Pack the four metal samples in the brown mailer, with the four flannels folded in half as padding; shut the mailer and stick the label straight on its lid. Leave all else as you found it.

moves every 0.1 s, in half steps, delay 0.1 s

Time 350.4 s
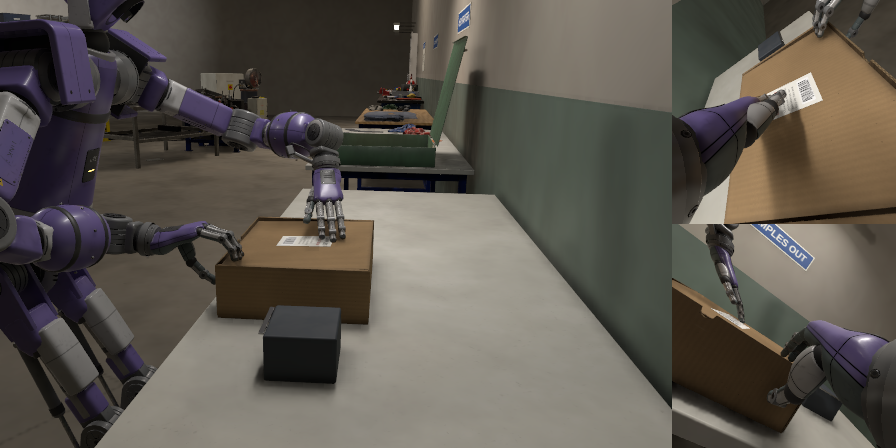C514 R447592519572570494569428493060t515510625i521584626m504584626r487585622e367557456 L493588573499599511486489598030t555396574i527357597m504347602r482355598e439539641

R502512500
R502512500
R500512500500500502500 Lm503507507
Rm500498500
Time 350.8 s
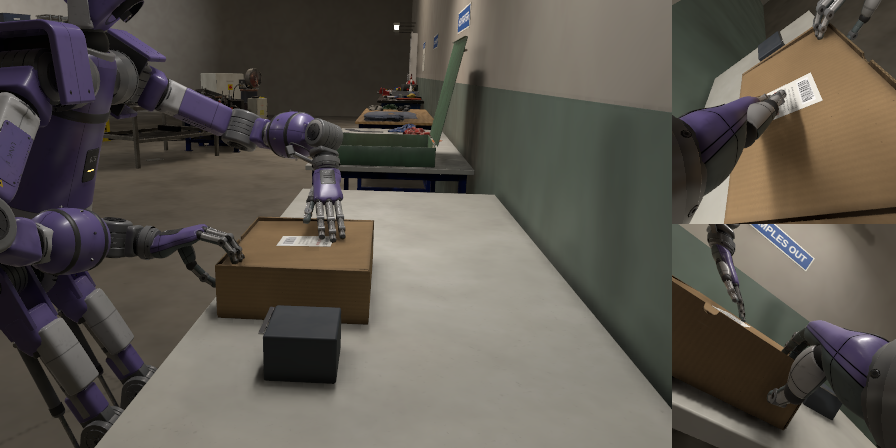C514 R446594519572569494569428493062t515510625i521586626m504587626r487585622e366558456 L493588573499599512486488598030t555396574i527357597m504347602r482355598e439538641

hold
Rm500496500
Lm503508508
Ri500497500m500495500
hold
Ri499496500m500494500
Rm500493500 Lm503508509
Rm500493499
Ri500496500m500493499
Rm500493499
Ri500496500m500492500 Lm503508508
Ri500496500m500492500
hold
Ri500496500m501491499
hold
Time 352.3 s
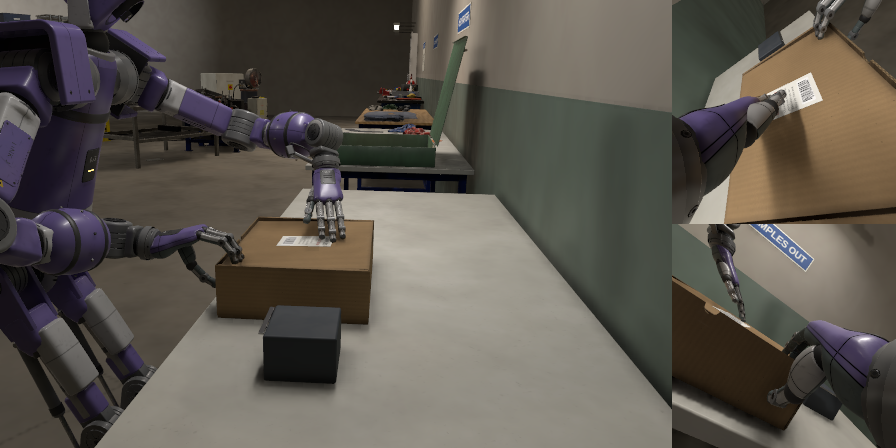C514 R447593519572569494568427494061t515509625i521585625m504586625r487585622e366558457 L493588573499599511486489598030t555396574i527357597m504347602r482355598e439539641

Ri500495500 Li499502503m502506506r502506507
hold
Rm500491499 Li499504504r501506506
Li499506507r500501501
R500508500i500496500m500490499 Li499506506
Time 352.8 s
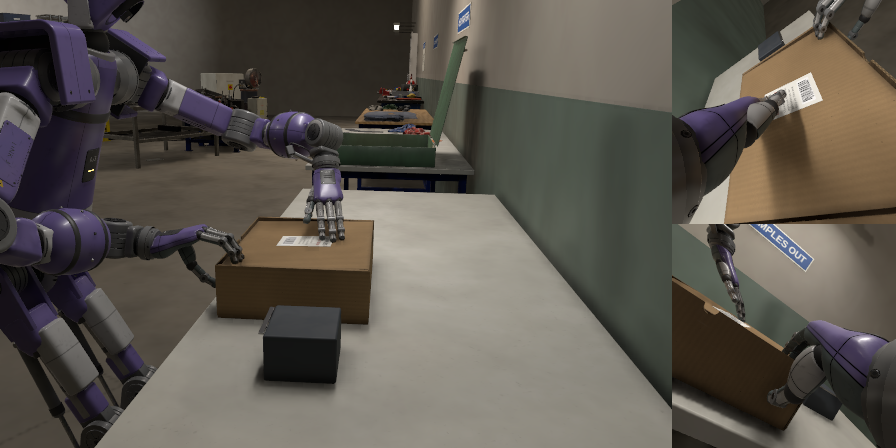C514 R447593519572569494568427494061t515509625i521584625m504586625r487585622e366558457 L493588573499599511486489598027t555396574i526361602m504347602r483359602e439539641

Li499503504
Li499505505
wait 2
Rm501490499 Lm503505505
hold
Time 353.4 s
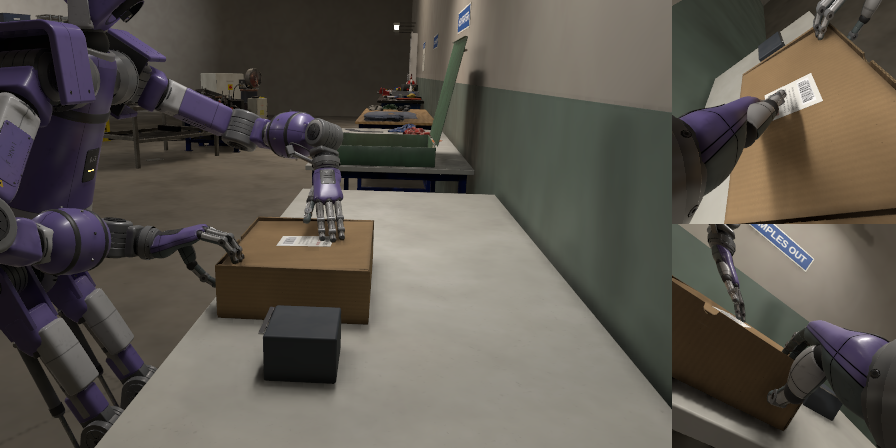C514 R447593519572569494568427494060t515509625i521584625m504585625r487585622e367558456 L493587573499599511486489598026t555396574i525363604m504347602r483359602e439538641

hold
R500508500m500489499 L496512504
L492512507506504502500
L487512507506506502500i499503503r500501501
L479512508508508503500
R498508500i500498500 L477514508508510503500i502503503
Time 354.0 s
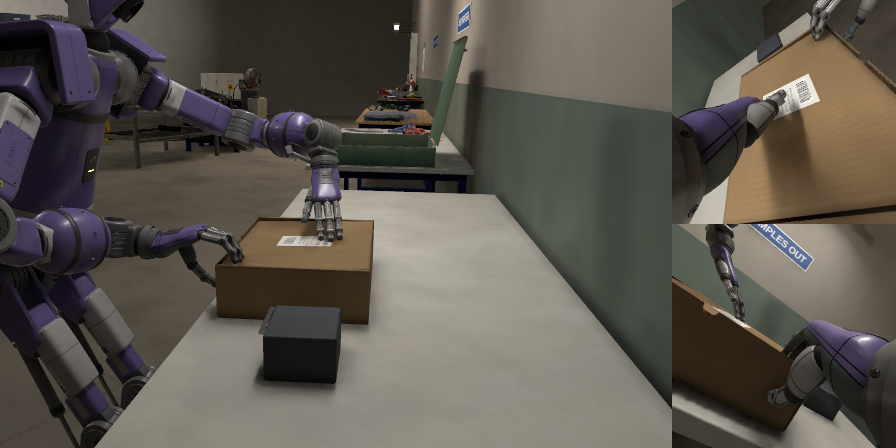C514 R447593519572569494568427494060t515509625i521583625m504585625r487585622e367558456 L491588573499599511488489599026t555396574i523363604m504347602r483359603e438539642

L477514508506512502500m502505505
L475514508506512504500i503503503
Rm500490498 L475512508508512503500i503503503
L477512508508510503500m502504505r500501501
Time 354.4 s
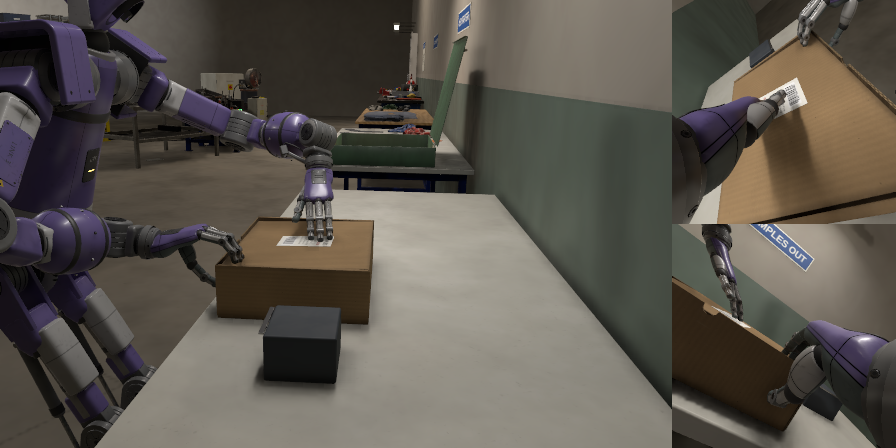C514 R447593519572569494569427494060t515509625i521584625m504585625r487585622e367558456 L487588574500599511494489599026t555396574i524363605m504348602r483359602e436539645

L477514508508510503500i503502502
Ri500499501 L476514506506510504500m503504505
L474512506r500502502
L474512506
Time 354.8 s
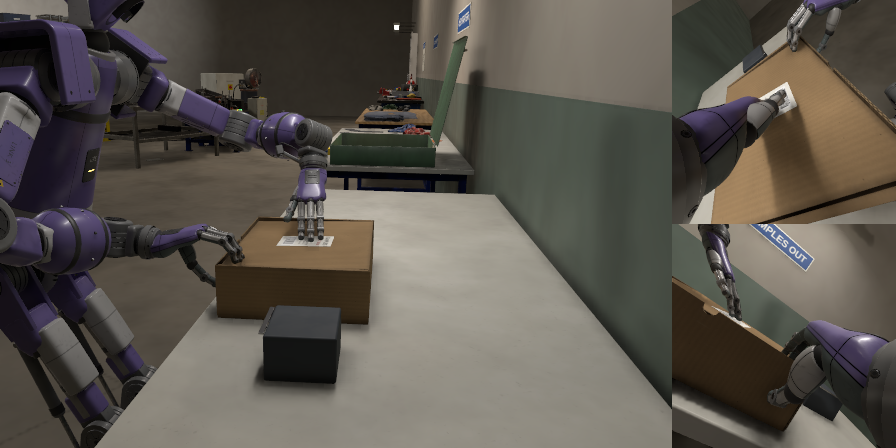C514 R447593519572569494569427494060t515509625i521584626m504585625r487585622e367558456 L484588575500599511498489599026t555396574i524363604m503347602r482359602e435540646

Ri500499500 L476512506508504501500i501502502m503505505
L476512506
L476512506
Ri500499499 L476514506
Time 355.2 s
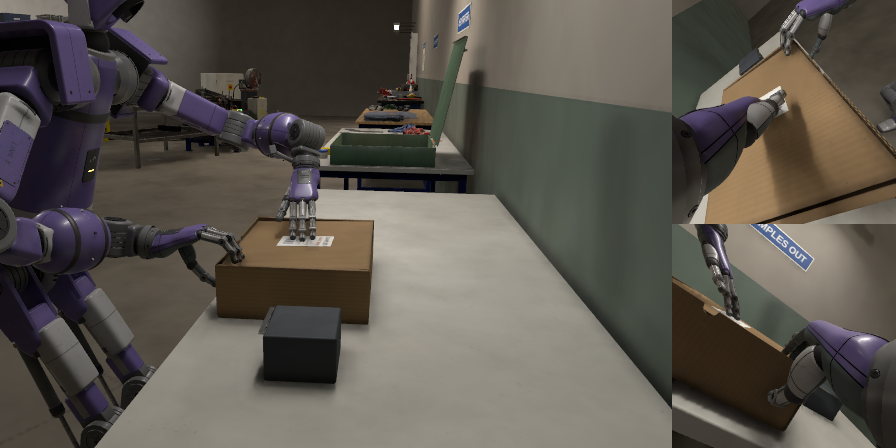C514 R447593519572569494569427494060t515509625i521584626m504584625r487585622e367558456 L479588576501599511499489599026t555396574i524363604m504347602r482359603e433540649

L476512504
L474512504r501502502
L474512506i502502501
L474512506r502502502
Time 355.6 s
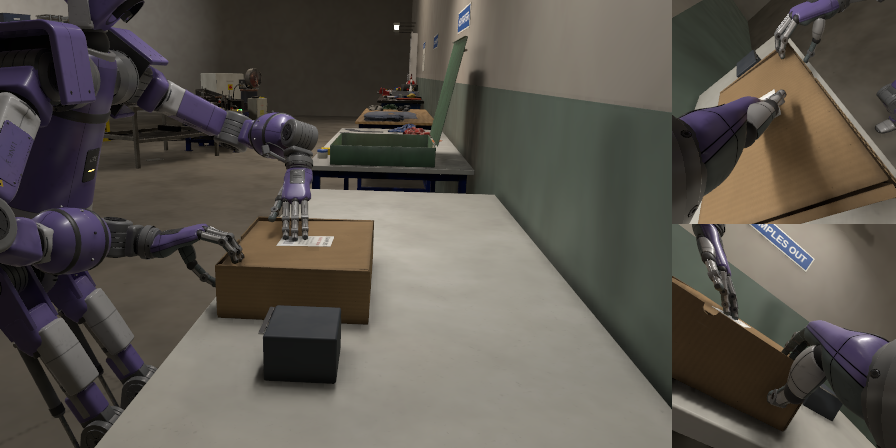C514 R447593519572569494569427494060t515509625i521584625m504584625r487585622e367558456 L475588576501599511499489599026t555396574i524363605m504347602r482360603e431540652

L476512506m502505505
Rm501491499 L476514504i502500500
L476512502
L478512498i503499499r500501501
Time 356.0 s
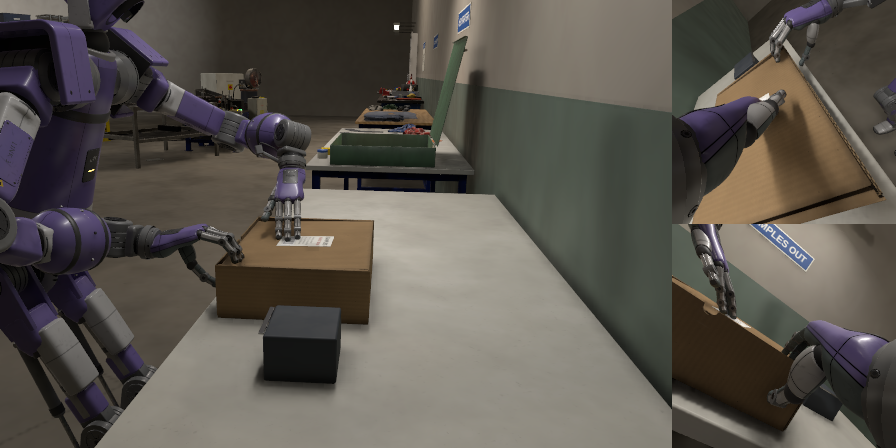C514 R447593519572569494569427494060t515509625i521584625m504584625r487585622e367558456 L471588577501599511499489599025t555396574i524364606m503348603r483360603e429541654

L485512489m503504504
Ri500500501 L489514483i503499499
L490514481r500501501
L492512481i501498498m503502502r500502501
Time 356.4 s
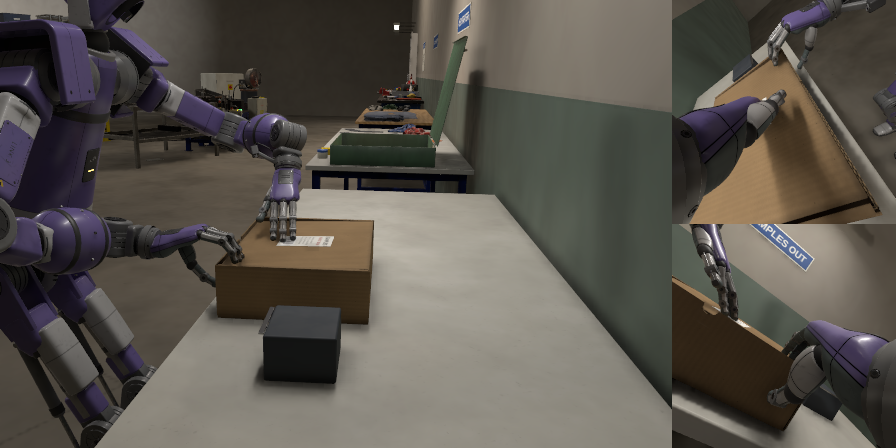C514 R447593519572569493569427494060t515509625i521585625m504585625r487585622e367558456 L469588574501599510499490599024t555396574i525365606m503349604r482360604e429541653

R500508500m500491499 L496512480i500498498
L503512484m501501502r501501501
Ri500499500 L509512489
L515512493i499499499m498502503
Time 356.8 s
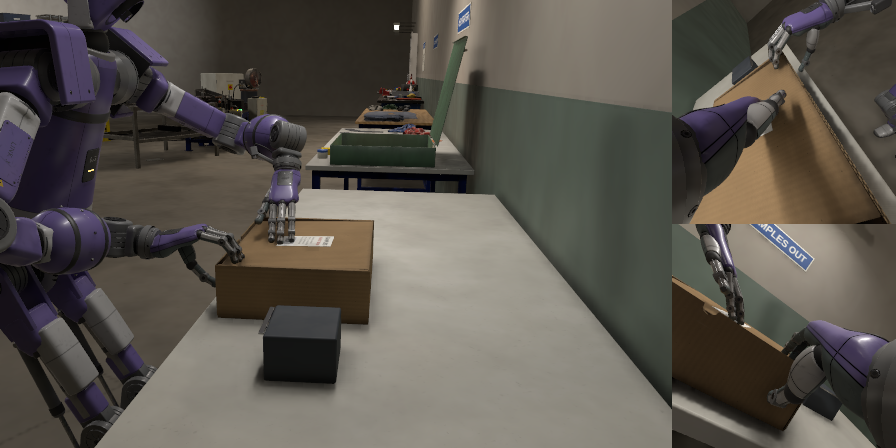C514 R447593519572569494569428494061t515509625i521585626m504585625r487585622e367558456 L469588571501599511500489599026t555396574i526364605m506348603r483361604e431542651

L520510494m497504504
L522510496m496504504
Ri500499499m500490499 L524510498i499500500r498502502
L524510500
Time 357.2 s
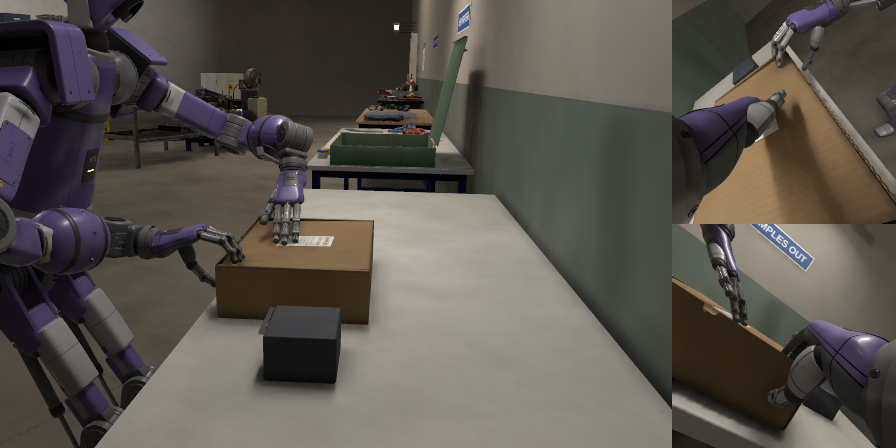C514 R447593519572569494569428494061t515509625i521585626m504585625r487585622e367558456 L473588569501599511501489599026t555396574i526363604m507347602r485360603e433542648

L524510500
L522510502
Ri499499500 L522512502m495504505
L524512500
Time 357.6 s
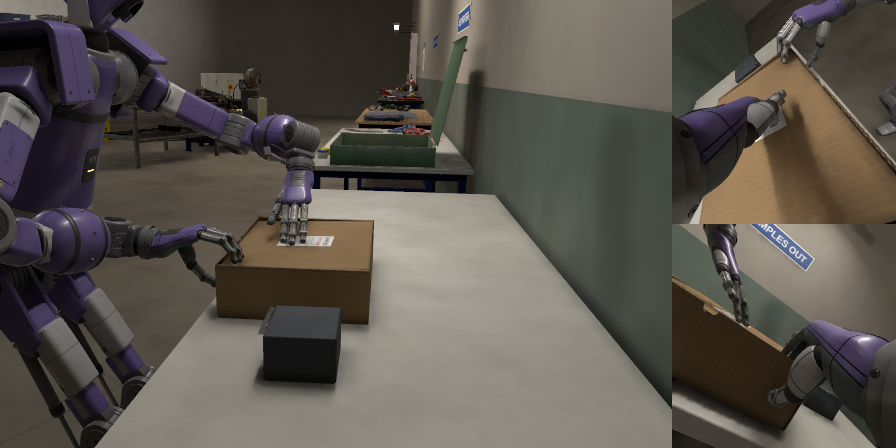C514 R447593519572569494569428494060t515509625i521585625m504585625r487585622e367558456 L477588569501599511502489599027t555396574i527363604m507347602r484360603e435542644

L524510500
L524510502m496505505
Ri500499501 L524512502
L522512502
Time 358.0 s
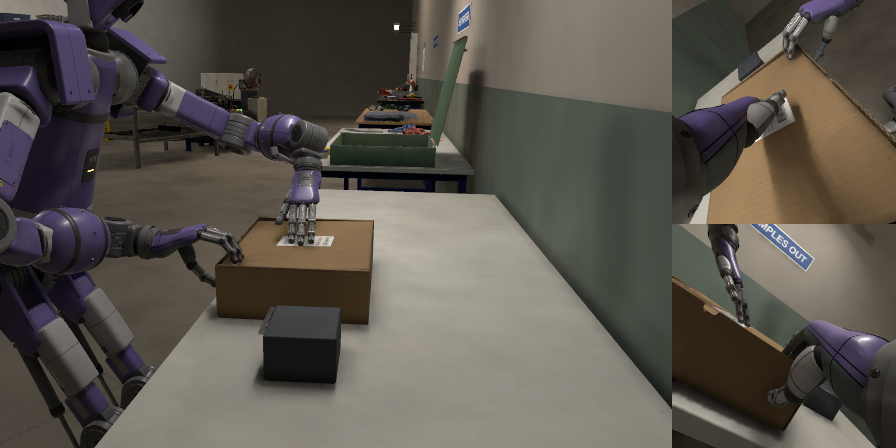C514 R447593519572569494569428494060t515509625i520584625m504585625r487585622e367558456 L481588568501599511502489599027t555396574i527363604m506347602r484360603e436541642

L524512502
Ri501498500 L524512500m497505505
L524512500
L524512502
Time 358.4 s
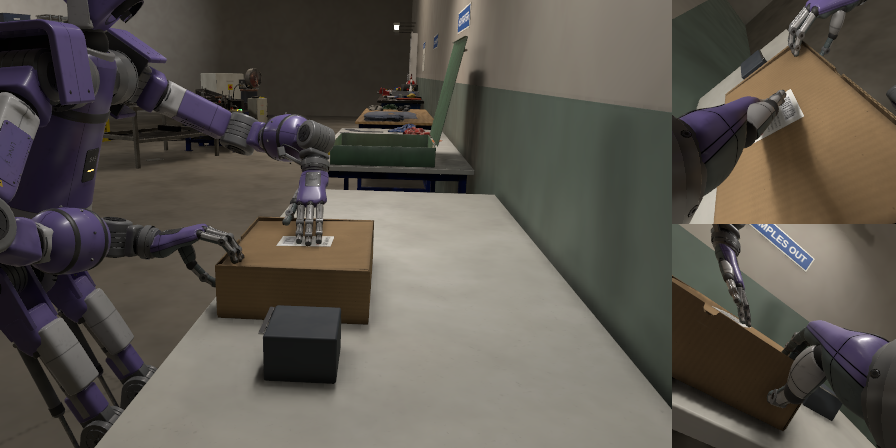C514 R447593519572569494569427494060t515509625i521584626m504585625r487585622e367558456 L485588568501599510502490599026t555396574i527363604m506347602r484360603e438541640

L522512502m496505505
Ri500499500 L522512502i499500500
L524512502
L524512502
